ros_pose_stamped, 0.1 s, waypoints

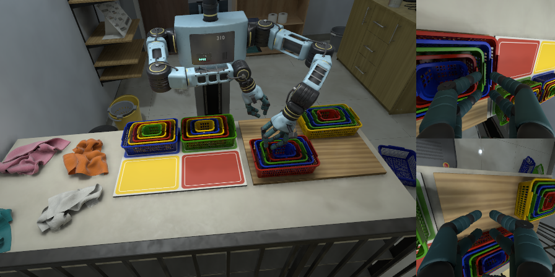R 354 182 137, 0 42 -91, 0 91 42, 12, tips 19 -14 132, 19 14 131, -19 14 131, -19 -14 131. L 543 173 136, 0 -42 -91, 1 -91 42, 13, tips 19 14 131, 19 -14 131, -19 -14 131, -19 14 131. Base. Camera 1188 -67 806, -72 1 -70, 7 100 -5
right_pose: {position: {x: 0.3537, y: 0.1820, z: 0.1368}, orientation: {x: 0.001, y: -0.976, z: -0.216, w: 0.001}}
right_gripper: {position: 0.0116}
right_thumb: {thumb_x: 0.0186, thumb_y: -0.0138, thumb_z: 0.1315}
right_index: {index_x: 0.0186, index_y: 0.0140, index_z: 0.1310}
right_middle: {middle_x: -0.0186, middle_y: 0.0142, middle_z: 0.1314}
right_ring: {ring_x: -0.0186, ring_y: -0.0138, ring_z: 0.1310}
left_pose: {position: {x: 0.5431, y: 0.1734, z: 0.1358}, orientation: {x: 0.977, y: 0.003, z: 0.001, w: 0.214}}
left_gripper: {position: 0.0126}
left_thumb: {thumb_x: 0.0186, thumb_y: 0.0144, thumb_z: 0.1310}
left_index: {index_x: 0.0186, index_y: -0.0144, index_z: 0.1312}
left_middle: {middle_x: -0.0186, middle_y: -0.0136, middle_z: 0.1311}
left_ring: {ring_x: -0.0186, ring_y: 0.0140, ring_z: 0.1312}
base: {forward: 0.0000, left: 0.0000, turn_left: 0.000}

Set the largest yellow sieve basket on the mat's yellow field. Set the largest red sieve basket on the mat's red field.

right_pose: {position: {x: 0.3536, y: 0.1825, z: 0.1367}, orientation: {x: 0.006, y: -0.976, z: -0.216, w: 0.002}}
right_gripper: {position: 0.0111}
right_index: {index_x: 0.0186, index_y: 0.0136, index_z: 0.1314}
right_middle: {middle_x: -0.0186, middle_y: 0.0141, middle_z: 0.1314}
right_ring: {ring_x: -0.0186, ring_y: -0.0144, ring_z: 0.1315}
left_pose: {position: {x: 0.5431, y: 0.1739, z: 0.1357}, orientation: {x: 0.976, y: 0.002, z: 0.004, w: 0.217}}
left_gripper: {position: 0.0119}
left_thumb: {thumb_x: 0.0186, thumb_y: 0.0144, thumb_z: 0.1317}
left_index: {index_x: 0.0186, index_y: -0.0143, index_z: 0.1313}
left_middle: {middle_x: -0.0186, middle_y: -0.0139, middle_z: 0.1312}
left_ring: {ring_x: -0.0186, ring_y: 0.0139, ring_z: 0.1315}
base: {forward: -0.0011, left: 0.0789, turn_left: 0.002}
